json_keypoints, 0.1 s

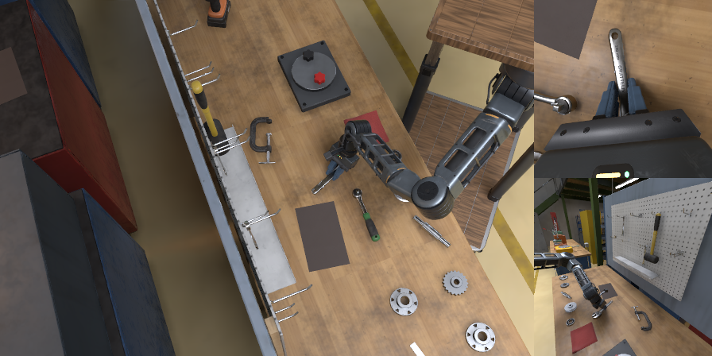R 583 -430 18, 39 -18 -90, -40 -92 1, 21. Camera 1337 -249 1795, -34 -20 -92, -41 91 -5
{"arm": {"points": [536.5, -408.3, 126.8, 591.3, -410.9, 18.1, 575.0, -448.3, 18.5]}}

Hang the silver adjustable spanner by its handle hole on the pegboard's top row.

{"arm": {"points": [536.6, -408.6, 126.9, 587.2, -420.7, 18.3, 579.2, -439.0, 18.5]}}
